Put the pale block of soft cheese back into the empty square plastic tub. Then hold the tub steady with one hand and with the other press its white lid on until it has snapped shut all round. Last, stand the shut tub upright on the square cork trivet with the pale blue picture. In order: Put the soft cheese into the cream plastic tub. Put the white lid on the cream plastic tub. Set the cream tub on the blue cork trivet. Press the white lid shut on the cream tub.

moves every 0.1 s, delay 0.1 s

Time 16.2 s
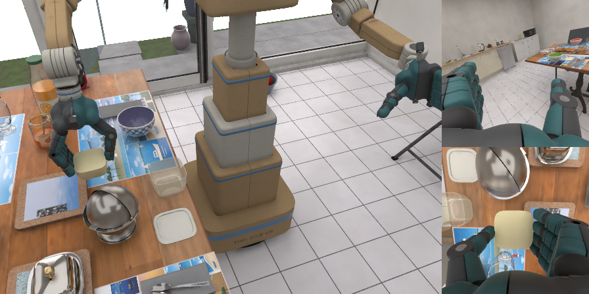C541 R408670438508597476406499465079t500443680i543548683m514548683r486548683l457548683e384583532 L631637452475507403407525526156t500597680i543407683m514407683r486407683l457407683e614621592

R553498509503499500500
R553498509503499500500
R552497508503499500500
R552497508503499500500
R549498508502499500500
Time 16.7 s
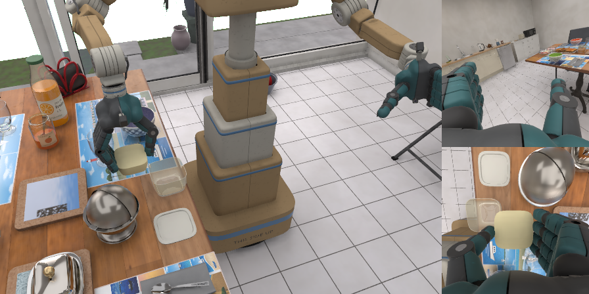C541 R435670443507598481407499464079t500443680i543548683m514548683r486548683l457548683e397601532 L631637452475507403407525526156t500597680i543407683m514407683r486407683l457407683e614621592

R543498507502499500500
R533498506502499500500
R523497504
R511498503
hold
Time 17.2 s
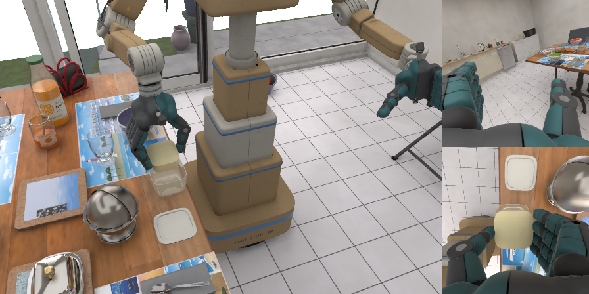C541 R456670446506598484407500463079t500443680i543548683m514548683r486548683l457548683e414615531 L631637452475507403407525526156t500597680i543407683m514407683r486407683l457407683e614621592

hold
hold
R500498501
hold
R500498501
R500499501
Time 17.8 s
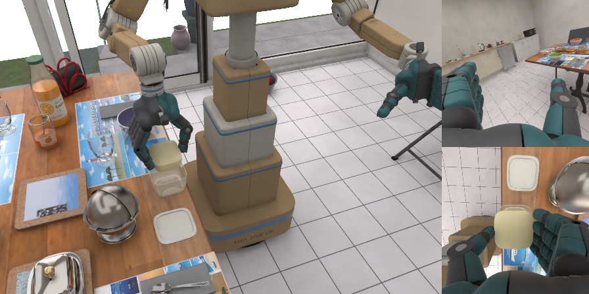C541 R457671446507598484407500463079t500443680i543548683m514548683r486548683l457548683e415616531 L631637452475507403407525526156t500597680i543407683m514407683r486407683l457407683e614621592

hold
hold
hold
R500505500
R500513499
R500519500
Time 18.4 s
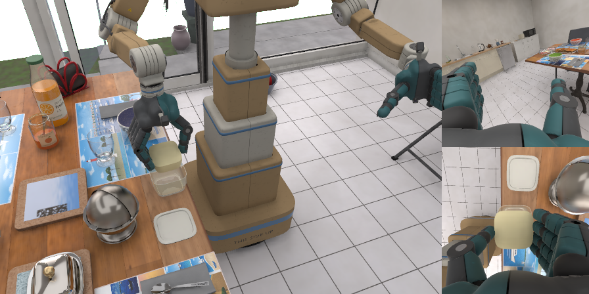C541 R456672446507598484407500463079t500443680i543548683m514548683r486548683l457548683e416616531 L631637452475507403407525526156t500597680i543407683m514407683r486407683l457407683e614621592

R501519500
R500517501
R500512501
R500505502
R500500502
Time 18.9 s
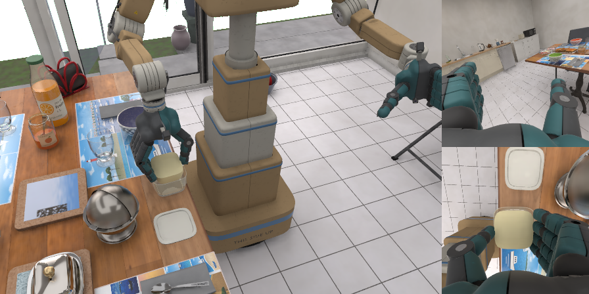C541 R456682445507599484407500462079t500443680i543548683m514548683r486548683l457548683e420619533 L631637452475507403407525526156t500597680i543407683m514407683r486407683l457407683e614621592

hold
hold
R500499501t500513500i500494500m500494500r500494500l500494500
Rt500504500i500498500m500498500r500498500l500498500
Rt500499500i500501500m500501500r500501500l500501500
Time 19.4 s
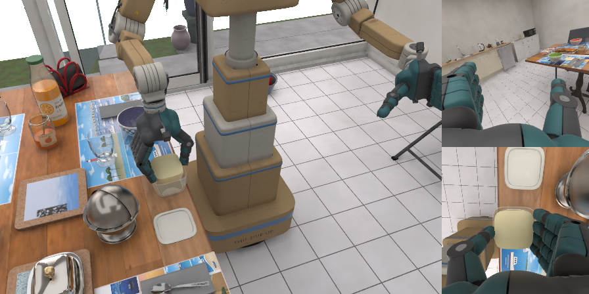C541 R456683446506598484407500462079t500443680i543548683m514548683r486548683l457548683e421619533 L631637452475507403407525526156t500597680i543407683m514407683r486407683l457407683e614621592

Rt500499500i500501500m500501500r500501500l500501500
Rt500499500i500502500m500502500r500502500l500502500
Rt500498500i500502500m500503500r500502500l500502500
Rt500495500i500507500m500507500r500508500l500507500
Rt500493500i500511500m500511500r500512500l500511500
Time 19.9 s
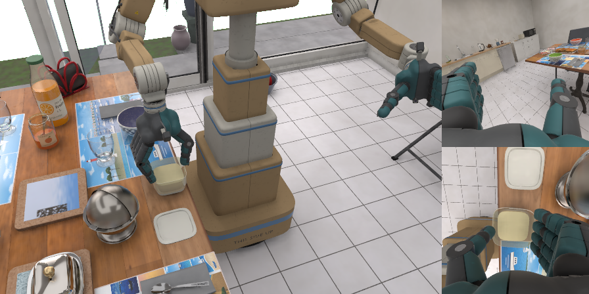C541 R457683446506598484407500462084t500440680i543550684m514550684r486550684l457550684e421620533 L631637452475507403407525526156t500597680i543407683m514407683r486407683l457407683e614621592

Rt500495500r500510500
R500498501t500498500i500506500m500506500l500506500
R500496500503500501500
R501492499505500502500
R502488497508500503500
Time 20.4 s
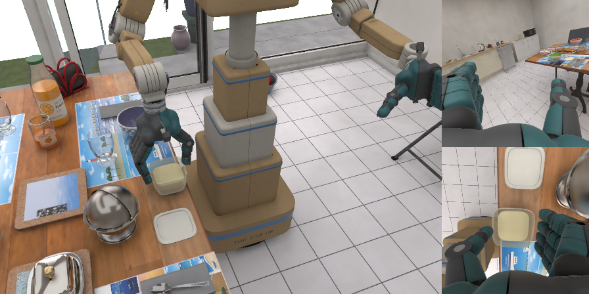C541 R456683446506599486407500463099t500436680i543561684m514561684r486561684l457561684e421619532 L631637453475507403407525526156t500597680i543407683m514407683r486407683l457407683e614621592

R502486498509500504500
R501488498508500504500
R501491499506500503500
R500494501504499501500
R500497501
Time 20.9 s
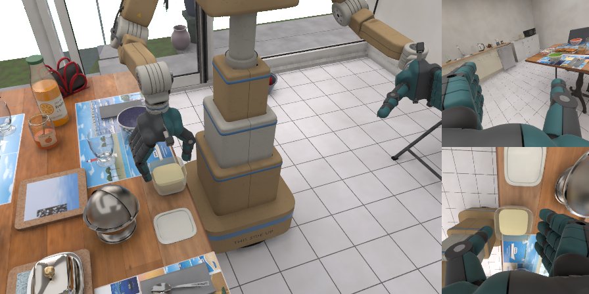C541 R457678444500600499407500463100t500436680i543561684m514561684r486561684l457561684e425619522 L631637452475507403407525526156t500597680i543407683m514407683r486407683l457407683e614621592

R499499501500500500500
hold
R500498501
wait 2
R501496498500503500500
R502494495500507500500
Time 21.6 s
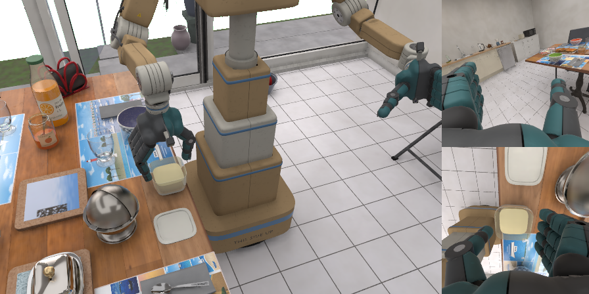C541 R457677444500600500407500462100t500436680i543561684m514561684r486561684l457561684e425618521 L631637452475507403407525526156t500597680i543407683m514407683r486407683l457407683e614621592

R502494491500511500500
R502494489500514500500
R503495488500517501500
R503496487500518501500
R503497487499518500500
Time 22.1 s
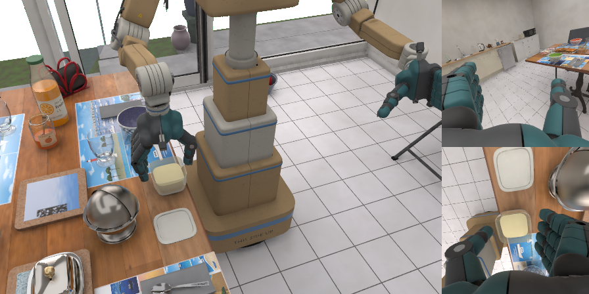C541 R459675439500600501401500484100t500436680i543561684m514561684r486561684l457561684e428617516 L631637452475507403407525526156t500597680i543407683m514407683r486407683l457407683e614621592

R503496487499518500500
R503497487499518500500
R504498487500518500500
R504498488500518500500
R503497488499518500500
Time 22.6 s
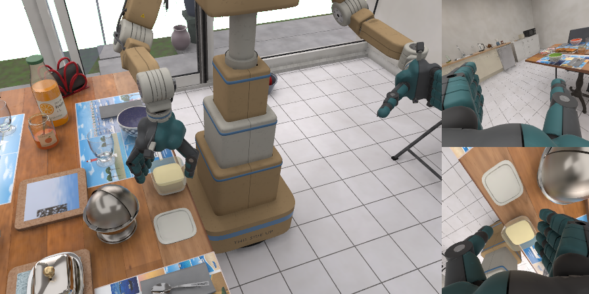C541 R460675432500600501402500519100t500436680i543561684m514561684r486561684l457561684e431616509 L631637452475507403407525526156t500597680i543407683m514407683r486407683l457407683e614621592

R503498488499518500500
R503498488500518500500
R503499488500518500500
R503499487499518501500
R503499487499518501500
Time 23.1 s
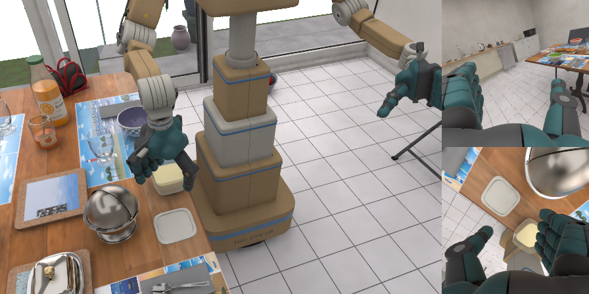C541 R462674424500600501414500551100t500436680i543561684m514561684r486561684l457561684e435613503 L631637452475507403407525526156t500597680i543407683m514407683r486407683l457407683e614621592

R503499487499518500500
R503500487499518500500
R503502487500518500500
R504502486500518500500
R504503486499518501500
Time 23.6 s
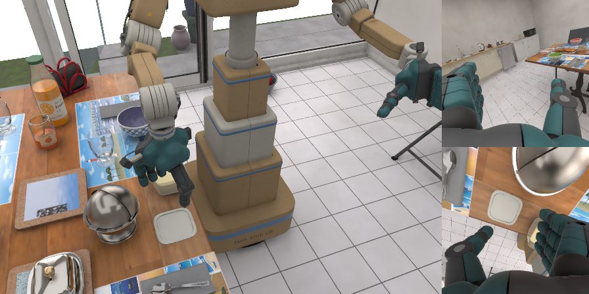C541 R464676417500600501437499577100t500436680i543561684m514561684r486561684l457561684e440611496 L631637452475507403407525526156t500597680i543407683m514407683r486407683l457407683e614621592

R503505487499517501500
R503506488499515500500
R502506490499511500500
R502505493499507500500
hold
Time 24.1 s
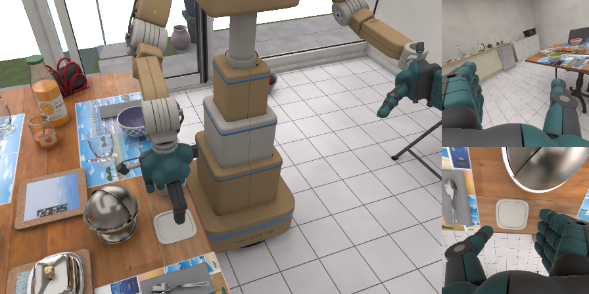C541 R466679409500600501462499592100t500436680i543561684m514561684r486561684l457561684e446607490 L631637452475507403407525526156t500597680i543407683m514407683r486407683l457407683e614621592

R500499500500501500500
hold
hold
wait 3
R499498502
hold
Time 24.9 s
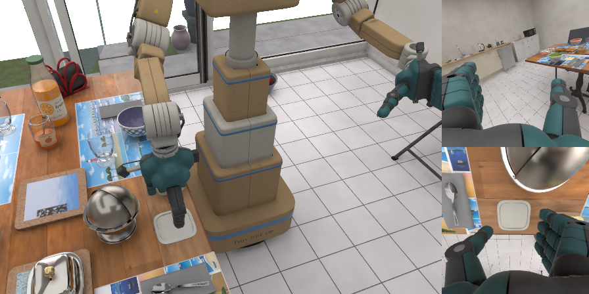C541 R466680408500600501465499594100t500436680i543561684m514561684r486561684l457561684e447606489 L631637452475507403407525526156t500597680i543407683m514407683r486407683l457407683e614621592

R499498501
hold
hold
R499505501499501500500
R498513500
R498522501
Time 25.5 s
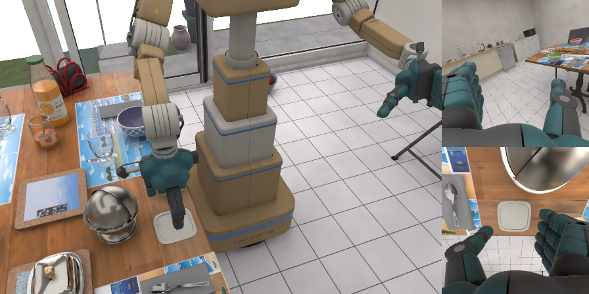C541 R466682408500600500466500594100t500436680i543561684m514561684r486561684l457561684e447606489 L631637452475507403407525526156t500597680i543407683m514407683r486407683l457407683e614621592

R499526500
R500527501
R500524502
R500517502
R500511502
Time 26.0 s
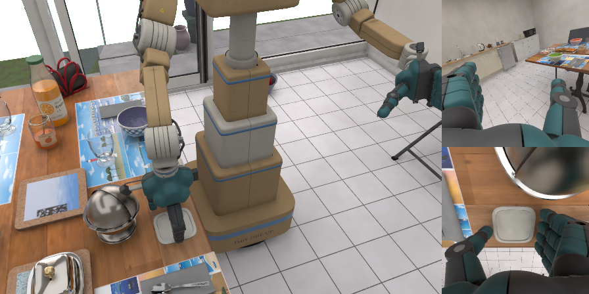C541 R465697407500600501466499594100t500436680i543561684m514561684r486561684l457561684e452605486 L631637452475507403407525526156t500597680i543407683m514407683r486407683l457407683e614621592

R500507502
R500504502
R500502502
hold
hold
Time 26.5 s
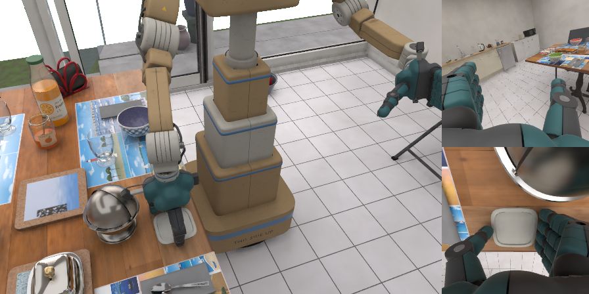C541 R466700407500600500466500594100t500436680i543561684m514561684r486561684l457561684e454604484 L632637453475507403407525526156t500597680i543407683m514407683r486407683l457407683e614621592

R499502503t500504501i500497500m500497500r500497500l500497500
R499503503t500509500i500492500m500492500r500492500l500492500
Rt500513500i500488500m500488500r500488500l500488500
Ri500488500m500488500r500488500l500488500
Rt500499500i500488500m500501500r500502500l500488500
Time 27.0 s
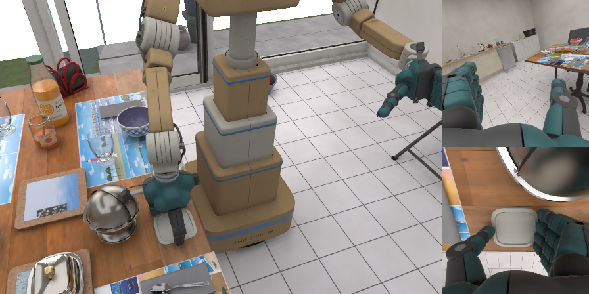C541 R466700407500600500465500594088t500441680i543555683m514555683r486555683l457555683e455603484 L632637453475507403407525526156t500597680i543407683m514407683r486407683l457407683e614621592

Ri500488500l500488500
Ri500488500l500488500
hold
Ri500488500l500488500
Ri500488500l500488500
R499503504500501500500
hold
Ri500488500l500488500
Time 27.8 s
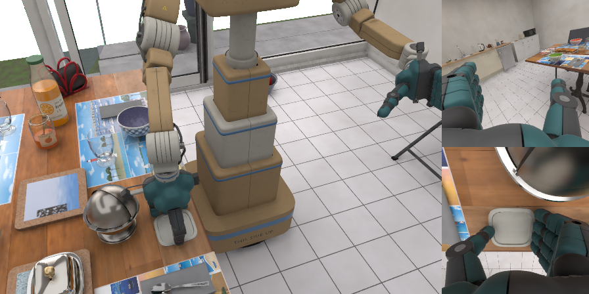C541 R466700407500600500466500594085t500439680i543550684m514550684r486550684l457550684e455603484 L632637453475507403407525526156t500597680i543407683m514407683r486407683l457407683e614621592

hold
Rt500504501i500499500m500499500r500499500l500499500
Rt500506501i500498500m500498500r500498500l500498500
hold
Rt500506501
Rt500507500i500497500m500497500r500497500l500497500
hold
Rt500508500i500496500m500496500r500496500l500496500
hold
Rt500509499i500495499m500495499r500495499l500495499
Rt500510499i500494499m500494499r500494499l500494499
hold
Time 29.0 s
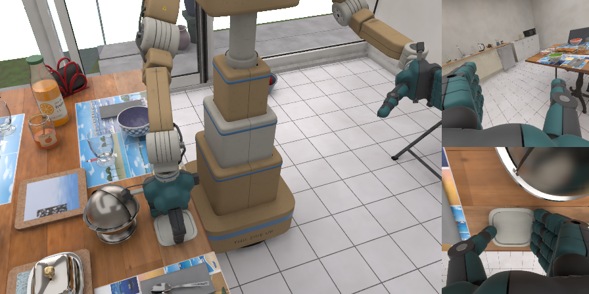C541 R466699407500600500466500594078t500444680i543548684m514548684r486548684l457548684e454604484 L632637453475507403407525526156t500597680i543407683m514407683r486407683l457407683e614621592

Rt500510500i500495500m500495500r500495500l500495500
hold
Rt500511500i500496500m500496500r500496500l500496500
hold
R498504505t500512499l500496500
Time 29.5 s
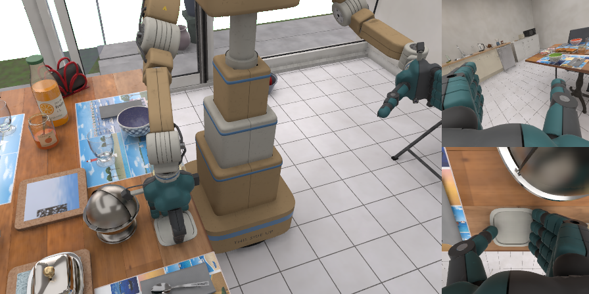C541 R466699406500600500466500594073t500446680i543545683m514545683r486545683l457545683e455603484 L632637453475507403407525526156t500597680i543407683m514407683r486407683l457407683e614621592

hold
Rt500514499i500495500m500496500r500495500
hold
Rt500515498m500495499l500495499
hold
Rt500517498i500494499m500494499r500494499l500494499
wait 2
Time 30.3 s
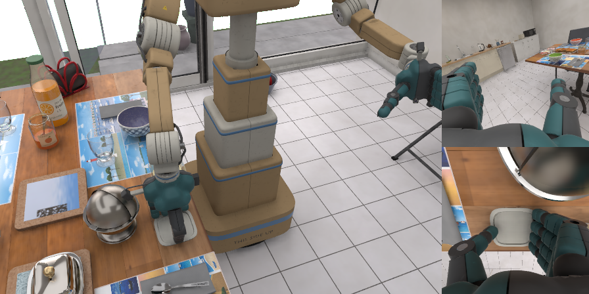C541 R466699406500600500466500594072t500447680i543545683m514545683r486545683l457545683e455603483 L632637453475507403407525526156t500597680i543407683m514407683r486407683l457407683e614621592

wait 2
R498495508500498500500
R497484512500495500500
R496468513500492500500
R496456516500490500500
R496451519500487500500
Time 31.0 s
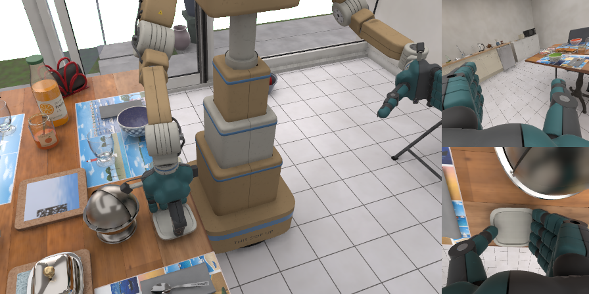C541 R465693410499600500460500592072t500447680i543545683m514545683r486545683l457545683e449608490 L631637452475507403407525526156t500597680i543407683m514407683r486407683l457407683e614621592

R496453520501484499500
R496462518501483499500
R496472517501482500500
R496480516502481500500
R496485515502481500500
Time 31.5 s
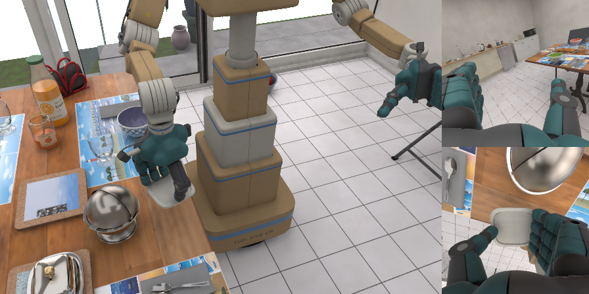C541 R463672419500600499435501576072t500447680i543545683m514545683r486545683l457545683e437612499 L631637452475507403407525526156t500597680i543407683m514407683r486407683l457407683e614621592

R497490514501481500500
R497493513500481500500
R497496513501481500500
R497498513501481500500
R498499513501482499500
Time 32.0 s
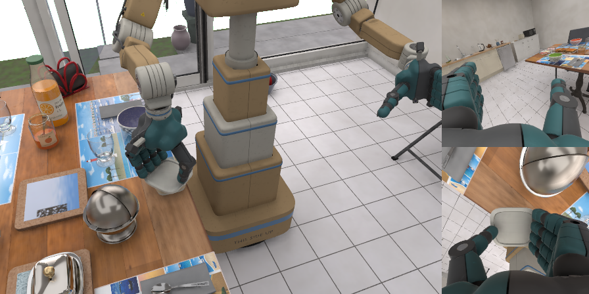C541 R461668426499600500412499548072t500447680i543545683m514545683r486545683l457545683e432613503 L631637452475507403407525526156t500597680i543407683m514407683r486407683l457407683e614621592

R498499513500482499500
R497500513500482500500
R497502514500482500500
R497502514501482500500
R497503515501481500500
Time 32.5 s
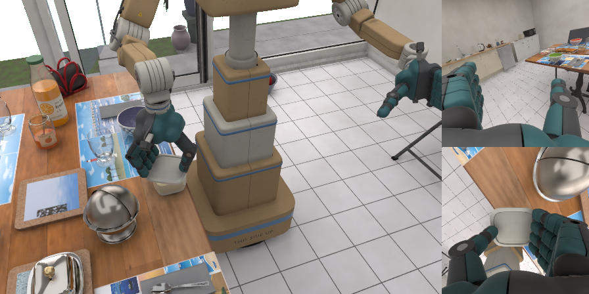C541 R460668432500600500401500515072t500447680i543545683m514545683r486545683l457545683e429614509 L631637452475507403407525526156t500597680i543407683m514407683r486407683l457407683e614621592

R497505515500481500500
R497507516500482499500
R497509516500484499500
R497511516500485500500
R497511514501489500500
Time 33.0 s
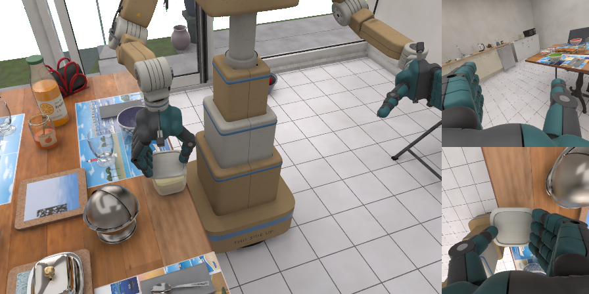C541 R458672440500600500402500481072t500447680i543545683m514545683r486545683l457545683e426617516 L631637452475507403407525526156t500597680i543407683m514407683r486407683l457407683e614621592

R498508511500492500500
R499504506500496500500
hold
hold
hold
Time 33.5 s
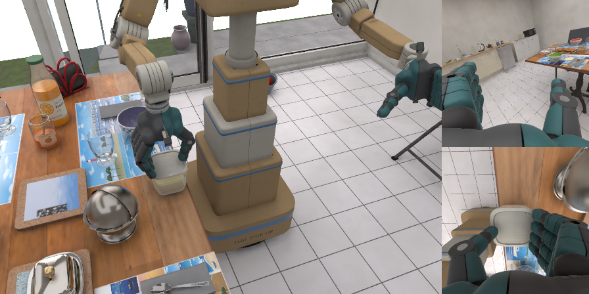C541 R457677444500600500405500468072t500447680i543545683m514545683r486545683l457545683e425618521 L631637452475507403407525526156t500597680i543407683m514407683r486407683l457407683e614621592

R499505502
R499512502500499500500
R500513502
R501509501
R500504502
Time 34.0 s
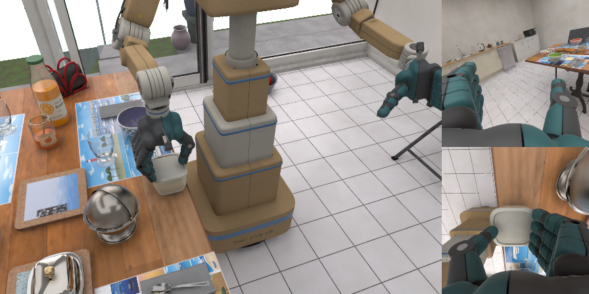C541 R457681445500600501406500467072t500447680i543545683m514545683r486545683l457545683e427619522 L631637452475507403407525526156t500597680i543407683m514407683r486407683l457407683e614621592

hold
hold
R499498501t500514499i500496500m500496500r500496500l500496500
Rt500500501i500509501m500509501r500508501l500509501
Rt500485501i500515500m500515500r500515500l500515500
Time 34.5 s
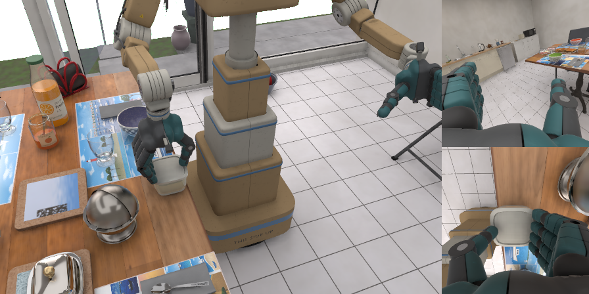C541 R457682445500600501405500467072t500447680i543545683m514545683r486545683l457545683e427619522 L631637452475507403407525526156t500597680i543407683m514407683r486407683l457407683e614621592

R500498501t500481500i500515500m500515500r500515500l500524500
Rt500478500i500521500m500523500r500522500l500521500
R500498501499500500500t500482499m500515500r500515500
Rt500490500
R500497501499500500500t500496499
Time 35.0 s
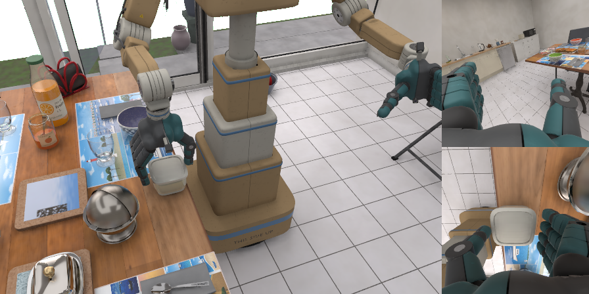C541 R457682445500600500405500467115t500429681i543570684m514570684r486570684l457570684e427620522 L631637452475507403407525526156t500597680i543407683m514407683r486407683l457407683e614621592

R500495501498500499500
R500494502496500498500
R500494503493500498500
R499494503491500497500
R499494503490500497500
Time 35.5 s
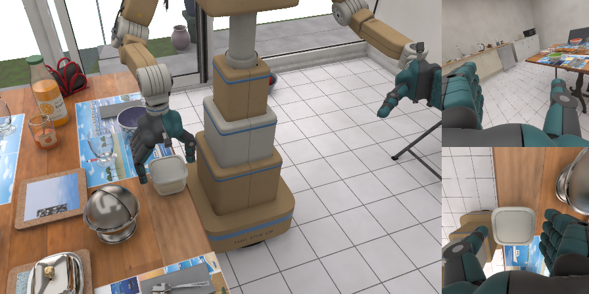C541 R457680445502600494405500467122t500425680i543572684m514572684r486572684l457572684e424619526 L631637452475507403407525526156t500597680i543407683m514407683r486407683l457407683e614621592

R500495503490500497500
R500496503491500497500
R500496503492500497500
R500497502493500497500
R500498502495500498500
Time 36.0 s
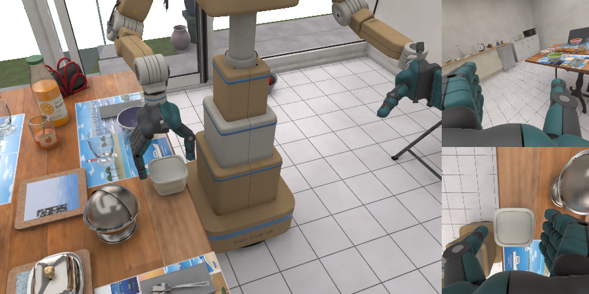C541 R457678446507597477405500467122t500425680i543572684m514572684r486572684l457572684e418619537 L631637452475507403407525526156t500597680i543407683m514407683r486407683l457407683e614621592

R499505502497500499500
R500513501
R500519502
R500521501
R499522501
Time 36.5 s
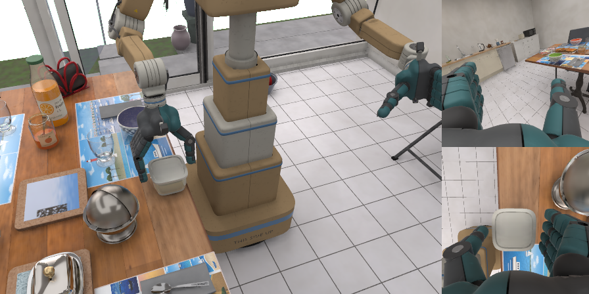C541 R457683446509596473406500467122t500425680i543572684m514572684r486572684l457572684e419620541 L631637452475507403407525526156t500597680i543407683m514407683r486407683l457407683e614621592

R500521501
R500518502
R500514501
R500507501
R500501501
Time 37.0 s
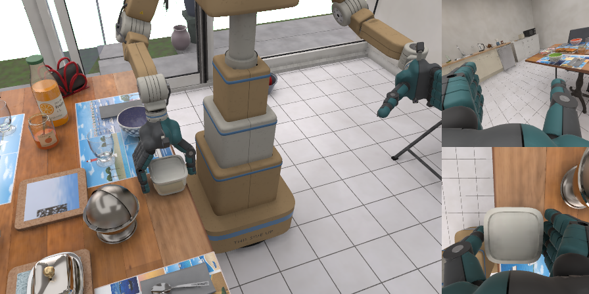C541 R457695446509596473406500467122t500425680i543572684m514572684r486572684l457572684e424622542 L631637452475507403407525526156t500597680i543407683m514407683r486407683l457407683e614621592

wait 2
R500499501t500504501i500498500m500498500r500498500l500498500
Rt500509501i500493500m500493500r500493500l500493500
Rt500513501i500489500m500489500r500489500l500489500
R500499501t500512500i500489500m500489500r500489500l500489500
Rt500511500i500489500m500489500r500489500l500489500
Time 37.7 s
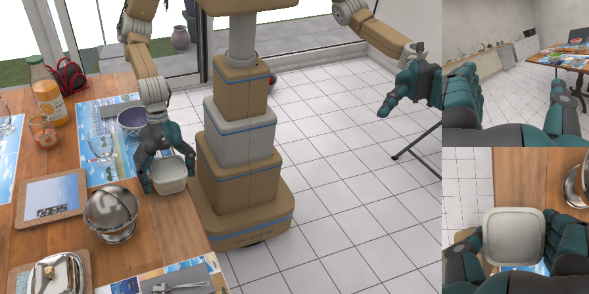C541 R457696446509596472406500467110t500431681i543566684m514566684r486566684l457566684e425623543 L631637452475507403407525526156t500597680i543407683m514407683r486407683l457407683e614621592

Rt500499500i500489500m500489500r500489500l500489500
Ri500489500m500496500r500489500l500489500
Ri500489500m500503500r500502500l500489500
Rt500499500i500489500l500489500
Ri500488500l500488500
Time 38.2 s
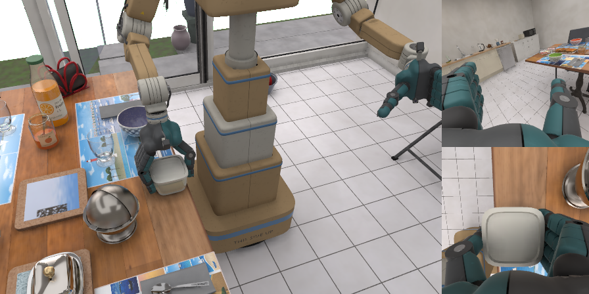C541 R457696446509596472406500467097t500432681i543555684m514555684r486555684l457554684e424623543 L631637452475507403407525526156t500597680i543407683m514407683r486407683l457407683e614621592

Rt500499500
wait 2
R500497501
R501490501
R503480500500499500500t500504500i500499499m500499499r500499499l500499499
R510471500500495500500t500513501i500496499m500496499r500496499l500496499
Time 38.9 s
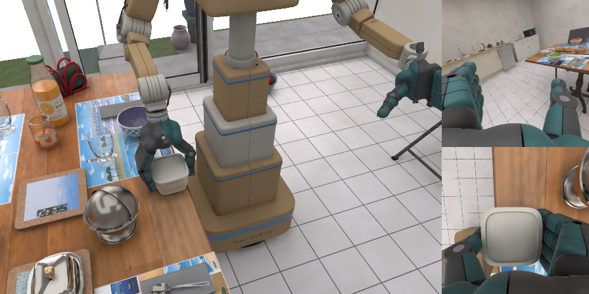C541 R458693446509596472406500467098t500430680i543553684m514553684r486553684l457553684e424622543 L631637452475507403407525526156t500597680i543407683m514407683r486407683l457407683e614621592

R518467500500490500500t500521500i500493499m500493499r500493499l500493499 L499498502
R525472500500486500500t500522500i500492499m500492499r500492499l500492499 L493498501499503499500
R530481499500483500500i500491499m500490499r500490499l500491499 L484498499498506497500
R533489498501482499500 L474498497497509495500
R533491499501482499500 L465499496496512494500
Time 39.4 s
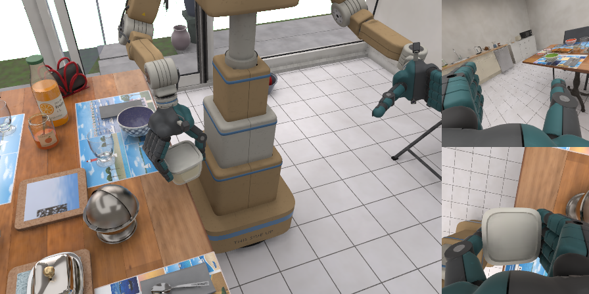C541 R469681446515596475416499446095t500433680i543553683m514553683r486553683l457553683e426623540 L626637452470506405409528531156t500597680i543407683m514407683r486407683l457407683e613621591

R531492500500482499500 L459498495495514493500
R531492500500482500500 L456496495495516492500
R531492499500482500500 L455497496495516492500
R532491499500482499500 L455497495495516492500
R531492500501483499500 L455497495495516493500
